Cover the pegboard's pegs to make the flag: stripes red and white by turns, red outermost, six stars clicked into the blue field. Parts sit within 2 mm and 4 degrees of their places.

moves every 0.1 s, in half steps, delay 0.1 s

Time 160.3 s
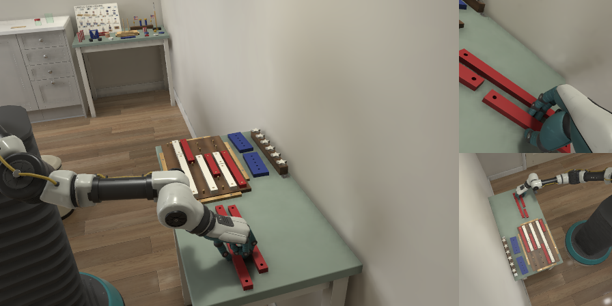C529 R496661412511599504596488527020t515529625i524563626m507563626r490540566l479539560e389602411

Rt501509497i499495498m500496498r500500499l500500499
Rt502517495i498493497m499493496r500500497l501500497
Rt502521493i498490497m499491496
Rr500500497
Rr500500497l501500497
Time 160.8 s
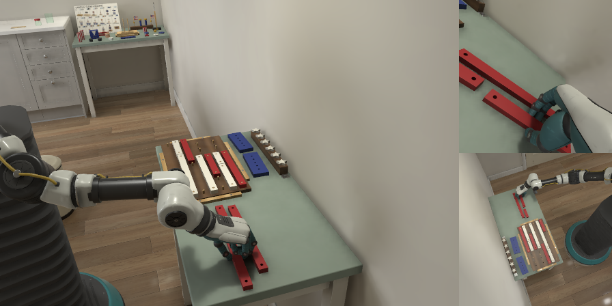C529 R496661412511599504596488527017t515530624i523562625m506562625r490540563l479539557e389602411

Rt502519494
Rr500500497
Rr500500497l500500498
hold
R496494500
Rr499501498l500501499
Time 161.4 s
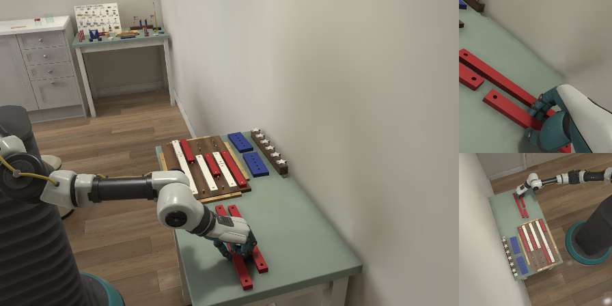C529 R496661412511599504596488527017t515530624i523562625m506562625r491540558l479539553e389602411

hold
hold
R496478500t501519494r500502499l500501499
R496460504
R491446519
R483442539498500502500
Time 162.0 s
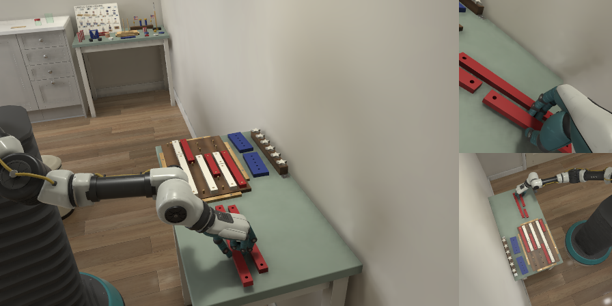C529 R496657412511599504596488527017t515530624i523562625m506562625r490542556l478541552e388601408

R473454568
R467474595500500502500
R464490605500500504500
R462494609
R462496609
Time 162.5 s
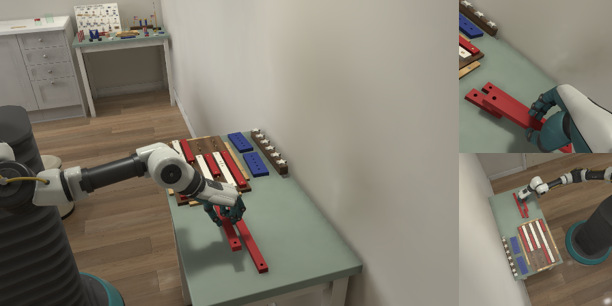C529 R489648431509600503596490527017t514530624i523562625m506562625r490542556l478541551e382606407

R464498607498498504500
R464496607
R462496607
R462496607500500502500
R462498609500500504500
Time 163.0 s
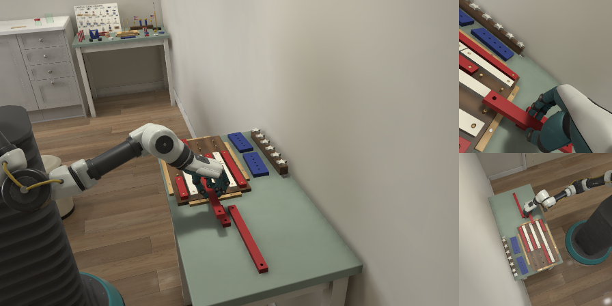C529 R479648460507600502596493528017t514530624i523562625m506562625r490542556l478541551e378619425

R464496607498498504500
R464498605498498504500
R467500597
R472504580500500502500
R480514556
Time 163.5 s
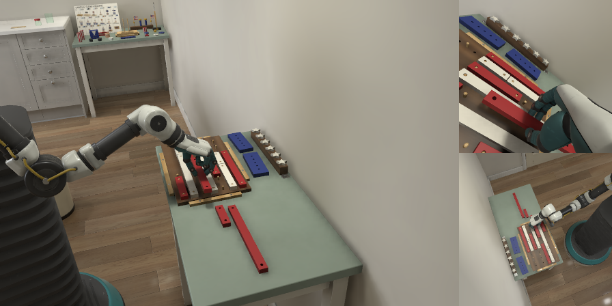C529 R469649488504600501596496528017t514530624i523562625m506562625r490542556l478541551e373626452

R487522535500498502500
R491516517
R496502504500500500500
hold
hold
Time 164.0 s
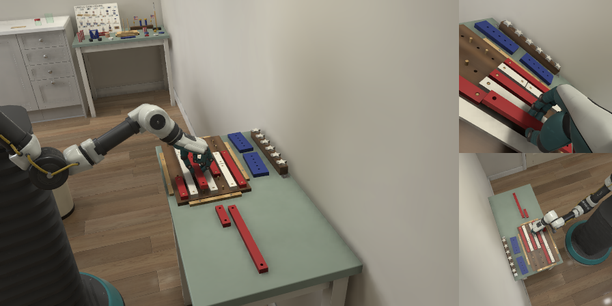C529 R466653496503600501596497529017t514530624i523562625m506562625r490542556l478541551e370626461

hold
hold
R498498500
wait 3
R496498500502500500500
R496502500506500500500
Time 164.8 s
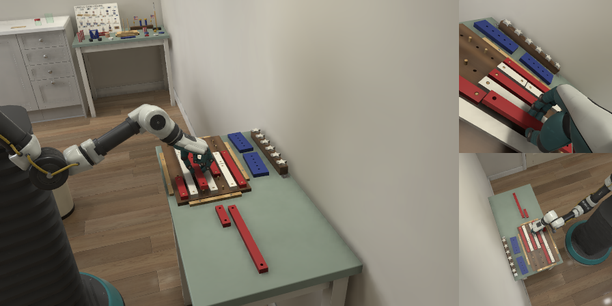C529 R466653496503600501596497529017t514530624i523562625m506562625r490542556l478541551e370626461

R496502500
R496502502
R498502502
R498504502
R498502500
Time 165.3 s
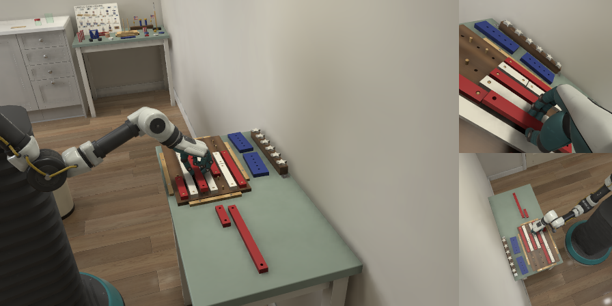C529 R466655496503600504596496529017t514530624i523562625m506562625r490542556l478541551e370627459

R496502500
hold
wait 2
R498498502
R498498502498502498500t501514496i499492498m500494498l500501499
Rt501505499i500497499m500498499l500501500
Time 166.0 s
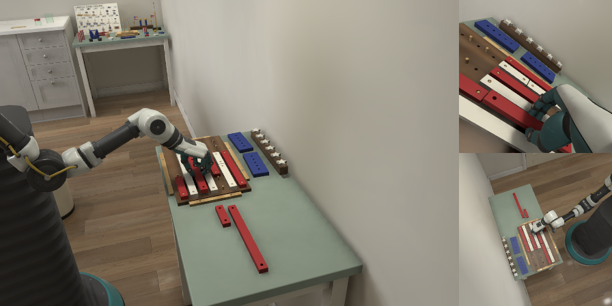C529 R466655496503600504596496529017t514531624i523562625m506562625r490542556l478541551e370627459

Rt500499500i500501500m500501500l500499500
Rt500497500i500503500m500503500l500499501
Rt500496500i500504500m500503500
hold
hold
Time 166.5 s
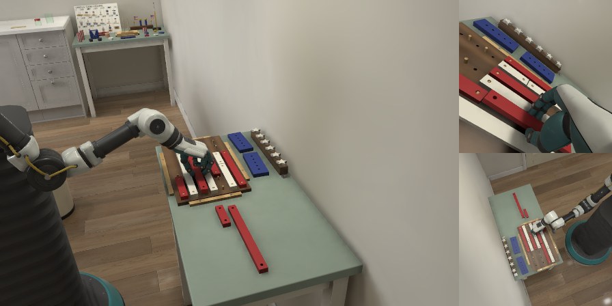C529 R466655496503600503596496528021t514530624i524565626m506566625r490542556l478541552e369627460

Rt500496501
R496496500
R496482500t500495501
R500468496
R510462477t500498500i500501500r500499502l501500501
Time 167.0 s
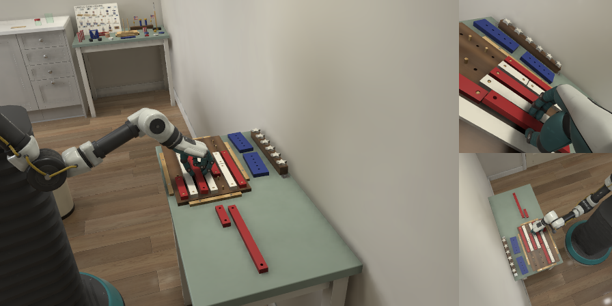C529 R466655496503600503596496528024t514528624i524566625m506566625r490542556l478541552e369627460

R523468454500500498500t501501500m500501500l501499504
R535480429500498498500r500498506l501499503
R543490412500498498500r500499504
R547496404500500498500l501499503
R547496406502500496500r500500502
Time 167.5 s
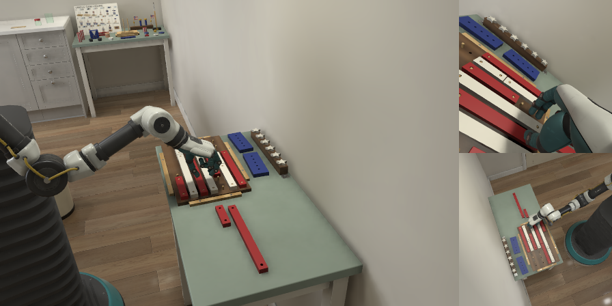C529 R474649482504600503596495529026t515526624i524567625m506567625r490540561l479540555e377624447

R547494406r500500502
R547494406500500496500r500500502l500500502
R547494406r500500502
R547496406500500496500r500500502
R549496406r500500502l500500501
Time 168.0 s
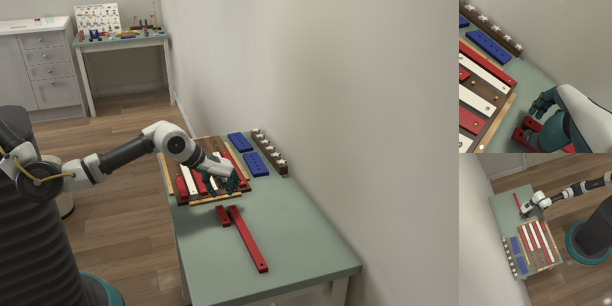C529 R488649456507600503595493529026t515526624i524567625m506567625r490540564l479539558e385615428

R545498408500500496500
R540502417
R531512433500498496500
R521522456
R510526475
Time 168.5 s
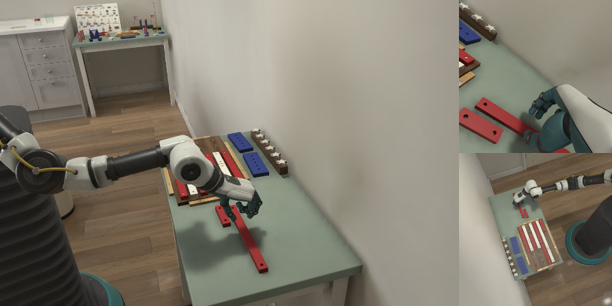C529 R499650435509600504595491529026t515526624i524567625m506567625r490540566l479539559e393605422

R501516492
hold
hold
hold
hold
R496508502498502498500
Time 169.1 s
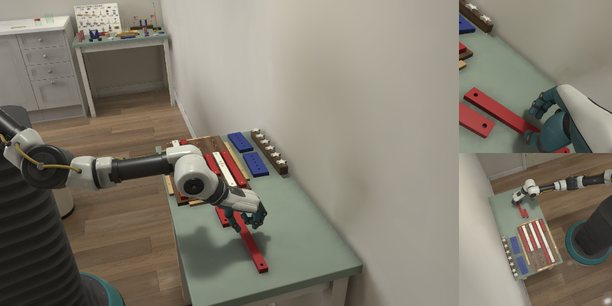C529 R502655430510599504595490530026t515526624i524567625m506567625r490540566l479539559e395603423

R496520502
R496526502500500498500
R498524502
R498514502
hold
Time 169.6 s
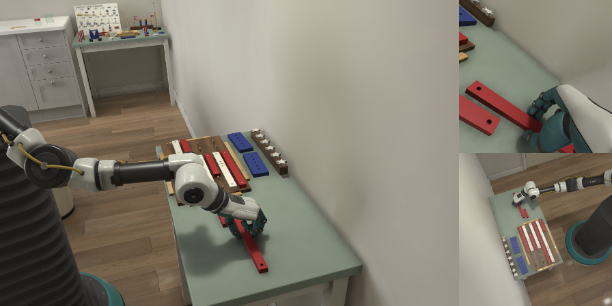C529 R502660430511599503595489529026t515526624i524567625m506567625r490540566l479539559e395604426

hold
Rt500505500i500495500m500495500
hold
Ri500495500m500495500
Rt499500500i500499500m500499500
Rt500507498i499496499m500497499r500500499
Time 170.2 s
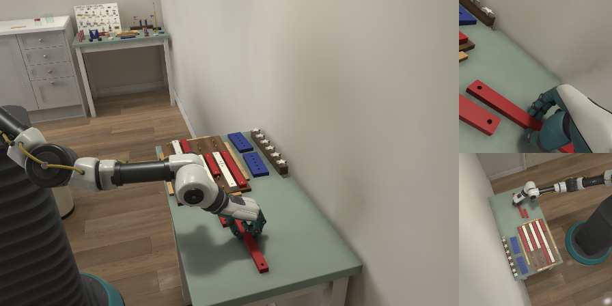C529 R502661430511599503595489529019t515529624i524563626m506563626r490540566l479539559e395604426

Rt501515496i499493498m500493497r500500497l501501498
Rt502521493i499490497m500491496
Rt502519494r500500497l501500497
Rt502520494i498489497m499490496r500500497l500500497
Rt502519494
Rr500500497l500500498
Rr500500497l500501498
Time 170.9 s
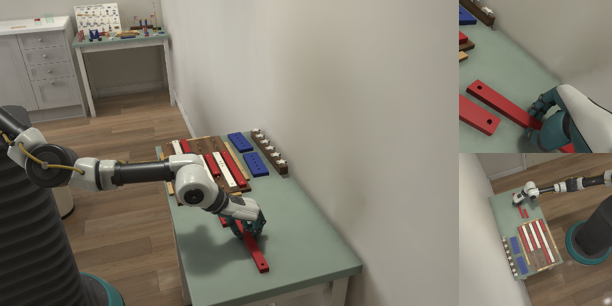C529 R502661430511599503595489529017t515531624i523562626m506563625r491540561l479539555e395604426

R496496500
R496488500r499501497l500501498
R496472500
R490454505
R477442514r500501499l500501499
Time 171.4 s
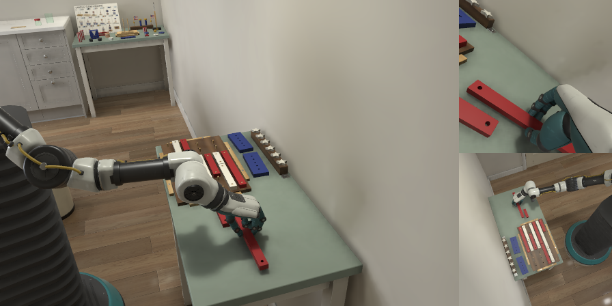C529 R502658430511599503595489529017t515531624i523562626m506562625r490541557l478541552e395604425

R456446531
R433462547
R416480561r500502499
R411490565500498502500
R411496567
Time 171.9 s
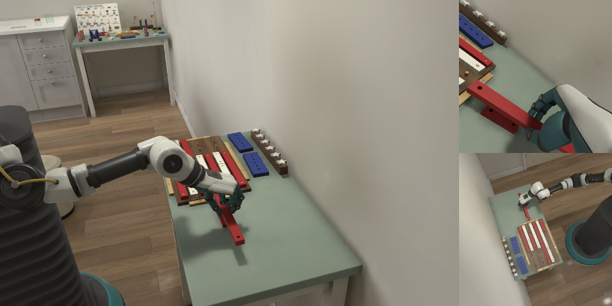C529 R489649439511599502595488529017t515531624i523562626m506562625r490542556l478542552e383609413

R413498567
R419500562
R428500554500500502500
R441498545
R455498536
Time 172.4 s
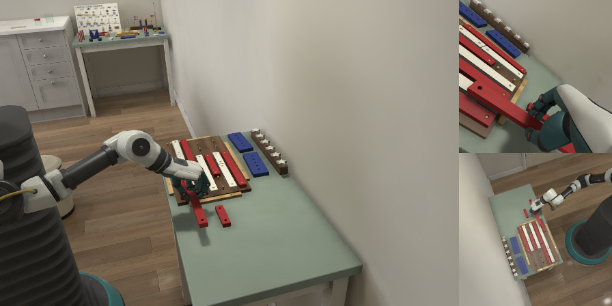C529 R466649456511599502595489530017t515531624i523562626m506562625r490543556l478542551e369617410

R470498522
R487498511
hold
R500496502500500502500
hold
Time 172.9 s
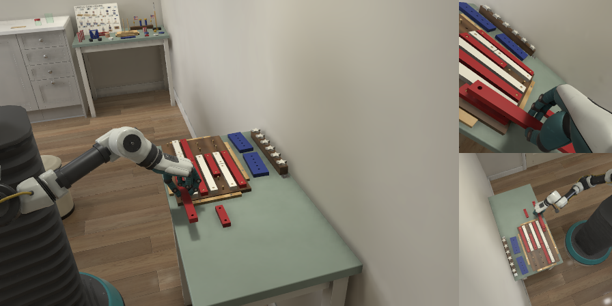C529 R460649460510599503595490530017t515531624i523562626m506562625r490543556l478542551e364621413

hold
B502503500
B509510499
B519521498
R501498510 B528531497
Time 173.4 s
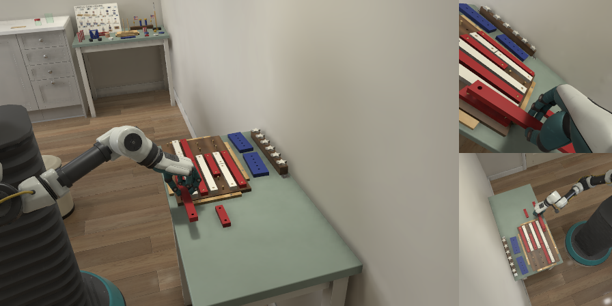C529 R461648462510599503595490530017t515531624i523562626m506562625r490543556l478542551e365620415

B534538497
B538543496
B539544496
B537542496
B533537497
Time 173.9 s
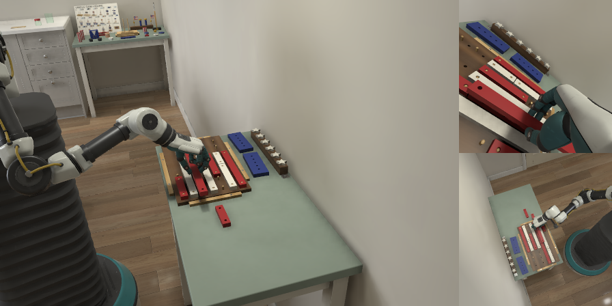C529 R466648492510600502595490528017t515531624i523562626m506562625r490543556l478542551e369621442

B526529498
B517519498
B508509499
hold
hold
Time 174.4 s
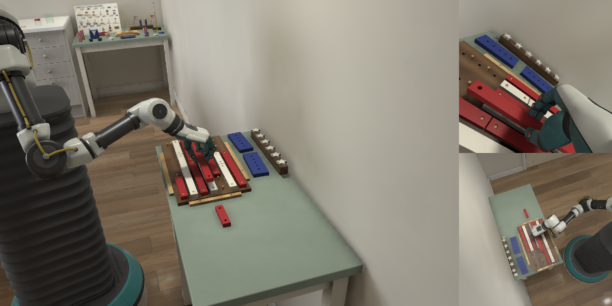C529 R469649506509600502596490528017t515531624i523562626m506562625r490543556l478542551e372620458

hold
hold
hold
hold
hold
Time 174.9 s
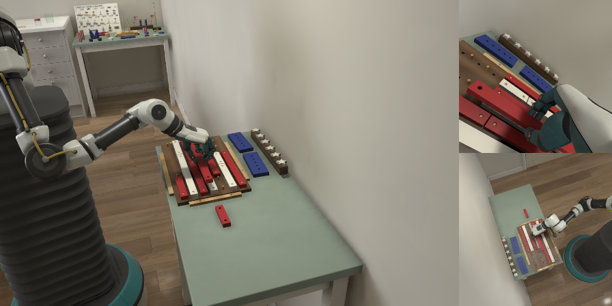C529 R469649505509600502596490528017t515531624i523562626m506562625r490543556l478542551e372620459

hold
hold
hold
R483496515
R464496531
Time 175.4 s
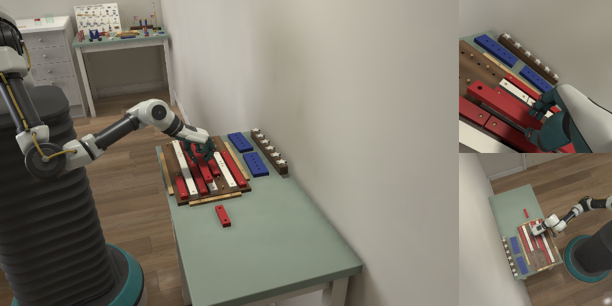C529 R468649505509600502596490528017t515531624i523562626m506562625r490543556l478542551e372620459

R449496544
R440496553
R432498557
R428500560500498502500
R436502555
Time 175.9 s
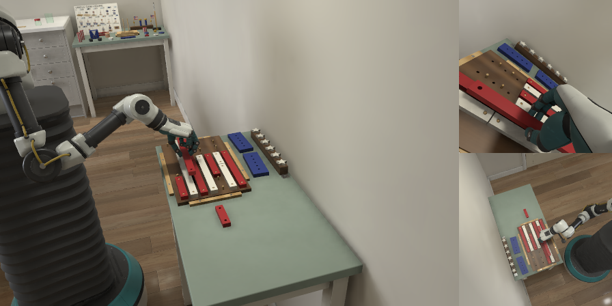C529 R453649517510600502596490528017t515531624i523562626m506562625r490543556l478542551e361629471

R447506546
R462516533
R476522522
R489516511
hold
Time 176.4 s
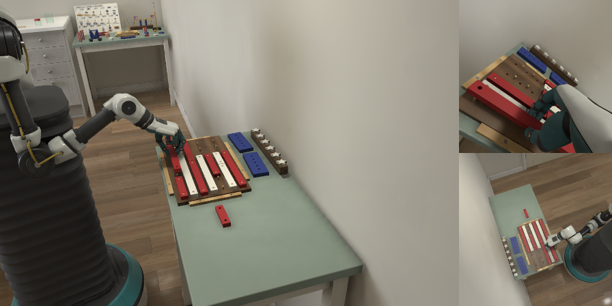C529 R442652526509600503595491528017t515531624i523562626m506562625r490543556l478542551e347635489

hold
hold
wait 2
Rt501519494i499489496m500491497l500500499
R500498504
hold
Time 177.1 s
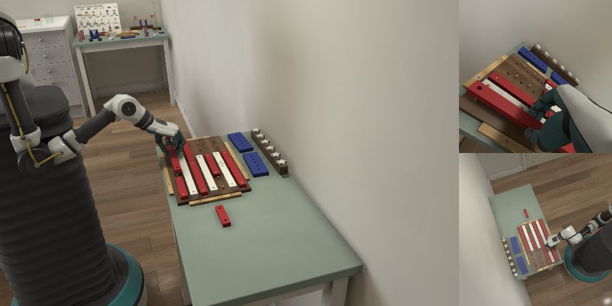C529 R442653527509600503595491528017t515530624i524562626m506562625r490543556l478542551e346635489

hold
hold
R496498496498504500500
R493498490498508498500
R495500492498506498500
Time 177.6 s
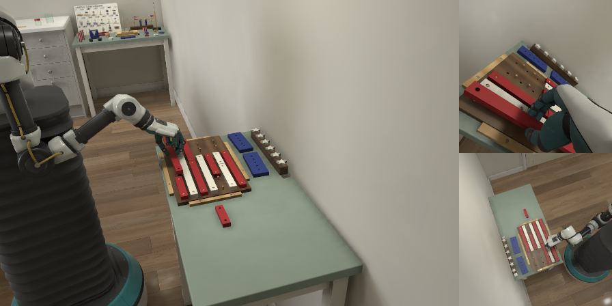C529 R442653526509600502596491527017t514530624i524561625m507563626r490543556l478542551e346635490

R498504498
R500504502
R500504502t503520493i499491497m499491496
R498506502
R498508502
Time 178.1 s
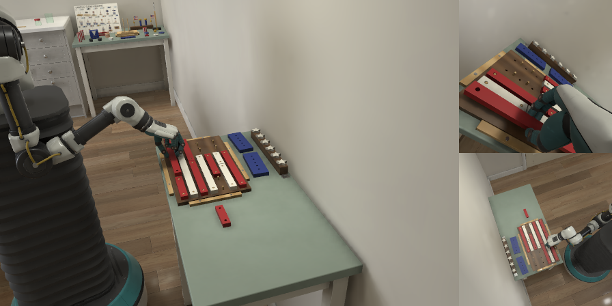C529 R442655525510600501596490525017t514530624i524562625m507563625r490543556l478542551e345635490

hold
hold
hold
R500498502
R500500500t502515495i498493497m499493497
Rt501505499i499498499m500498499
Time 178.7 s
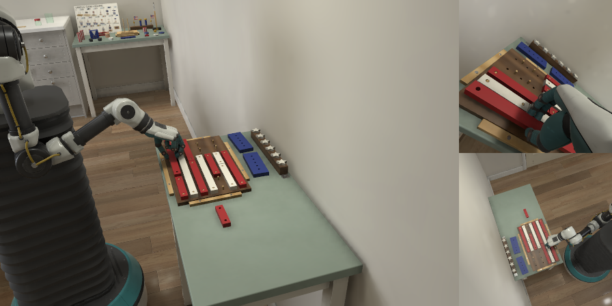C529 R442656525510600501596491525017t515530624i524562625m506563625r490543556l478542551e344635490

Rt500499500i500501500m500501500
R500498502t500497500i501503500m500503500
Rt500497500i501505500m500504500
hold
hold
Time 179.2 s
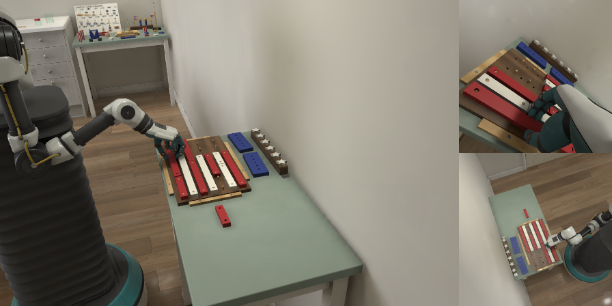C529 R442656525510600501596490525022t515527624i524563624m506565625r490543556l478542551e344635489

Ri500505502m500503501
R500496502
R500484502i500505502
R504470504t500495500i500511501m500506500r500499502l500499501
R519464513500498502500t500485500i500517499m500515499r500498503l501499503
R538466523i500513499m500513499r500498507l501498506
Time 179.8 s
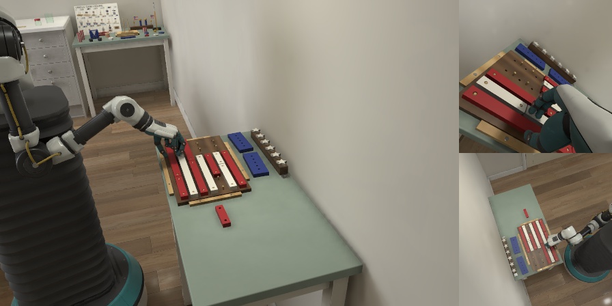C529 R442653525510600501596490525029t515525624i524570626m506569626r490543556l478541551e345635490

R561478537500498502500r500500505
R578492546500496504500r500499503l500499503
R586496550r500500502l500500502
R586496550498498502500r500500502
R584496550498498502500r500500502l501500502
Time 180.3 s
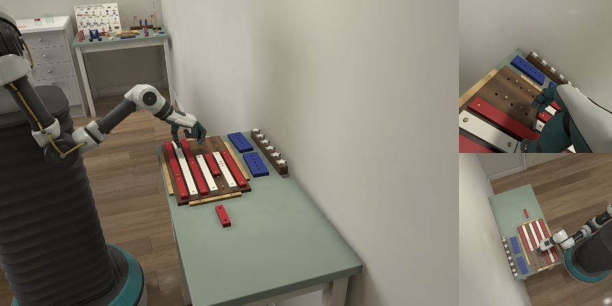C529 R459649535507600502596493527056t515511624i524582625m506582625r490541563l478539557e364632500

R584496550r500500502
R584496550500498500500l500500502
R584496548500496502500r500499501l500500501
R584496548r500499501
R582498546500498500500
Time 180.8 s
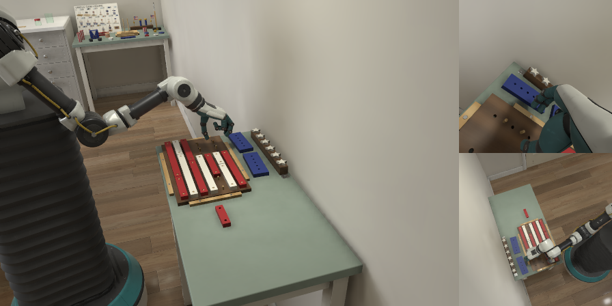C529 R482649548503600501595496530056t515511624i524582625m506582625r490541565l478539559e385621514

R571508541500498500500
R557516534500498500500
R536524523500498500500
R517526513500498500500
R504518504
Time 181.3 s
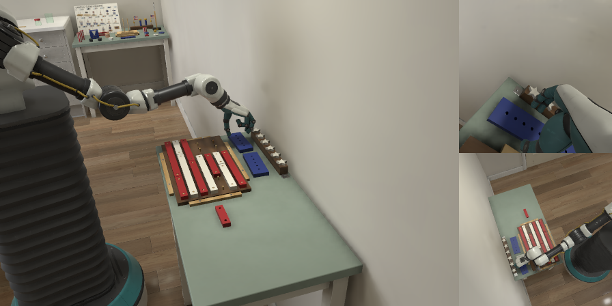C529 R499651558502600501595498532056t515511624i524582625m506582625r490540566l479539559e400605524

R500504502
R498498500
hold
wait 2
R496496500
hold
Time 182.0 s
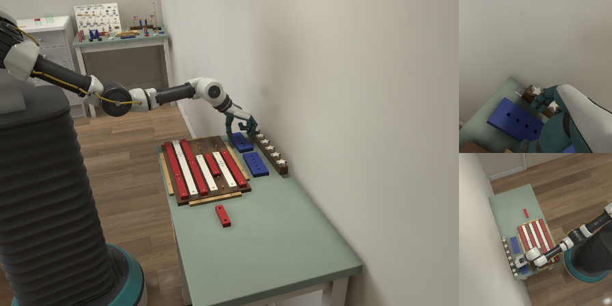C529 R501655559502600501595498532056t515511624i524582625m506582625r490540566l479539559e402603525

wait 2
R494506498
R494516496500500498500
R494524498
R496524500
R496514500
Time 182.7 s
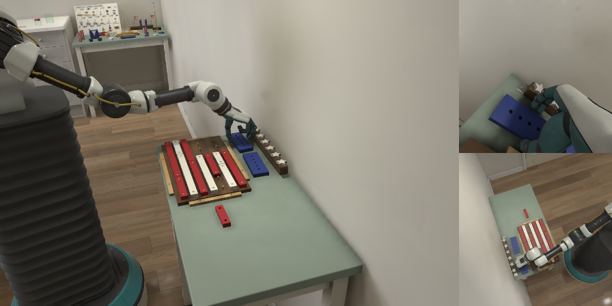C529 R500659558502600501595498532056t515511624i524582625m506582625r490540566l479539559e401604525

R498502500
hold
Rt500505500i499495500m500496501
hold
Ri500495500m500495500
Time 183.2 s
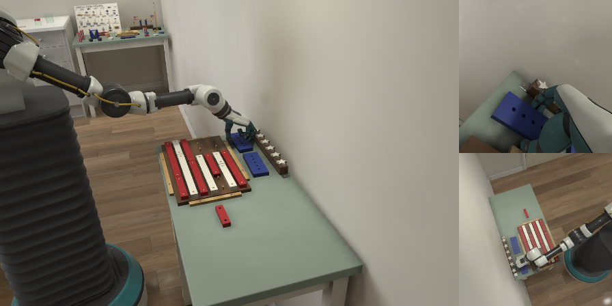C529 R500661558503600501595497532054t515512624i524582625m506581625r490540566l479539559e401604525

R496496500t501500500i500499500m500499500
Rt501508499i500497500m500496499r500500499
Rt501516498i499493499m500493498r500500497l501500497
Rt501522496i499490498m500490497
Rr500500497
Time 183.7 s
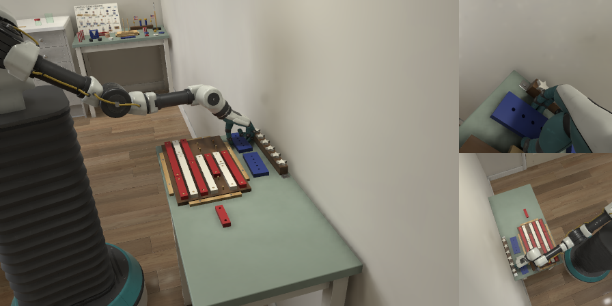C529 R500661558502600501595498532048t515515624i524578626m506578625r490540565l479539559e401604525

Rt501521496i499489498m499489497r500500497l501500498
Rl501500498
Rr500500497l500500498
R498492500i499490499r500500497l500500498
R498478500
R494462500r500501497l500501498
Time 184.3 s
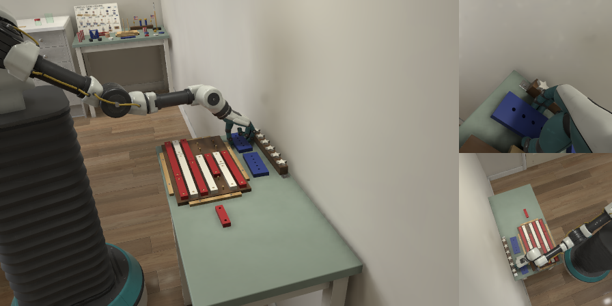C529 R500661558502600501595498532047t515516624i523578625m506577625r491540560l479539554e401604525

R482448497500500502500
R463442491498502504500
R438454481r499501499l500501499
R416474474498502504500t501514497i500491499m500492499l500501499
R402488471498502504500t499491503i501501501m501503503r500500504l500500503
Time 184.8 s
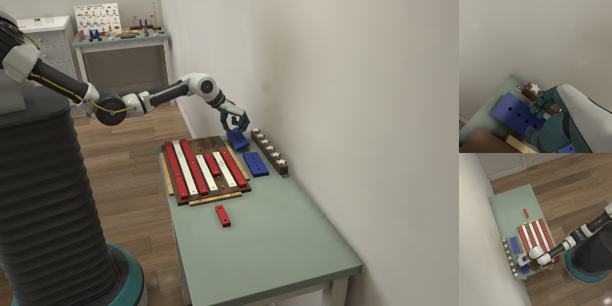C529 R493650556501600500595499531019t516534621i523569624m506568622r490541557l479540552e395611522

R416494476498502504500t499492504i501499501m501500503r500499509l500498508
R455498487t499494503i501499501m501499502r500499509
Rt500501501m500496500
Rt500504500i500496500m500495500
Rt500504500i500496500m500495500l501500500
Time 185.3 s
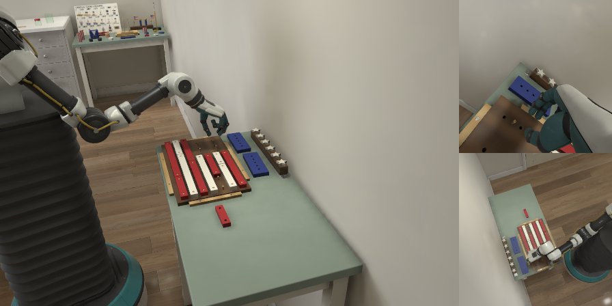C529 R477648551499600499595501530022t515529624i524566625m507566625r490540565l478539559e383621517

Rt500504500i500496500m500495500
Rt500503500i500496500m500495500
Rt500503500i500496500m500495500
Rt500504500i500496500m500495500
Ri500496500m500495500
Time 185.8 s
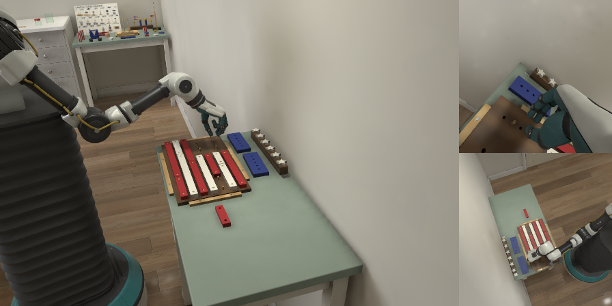C529 R478648551498600499595502530009t515535624i524559625m507558625r490540566l479539559e384621517

Rt500504500i500495500m500495500
Rt499500500i500499500m500501500
R498490500t500484500i500515500m500518500
R496484500t500473500i500522500m500524500
R496480500i500524500m500525500
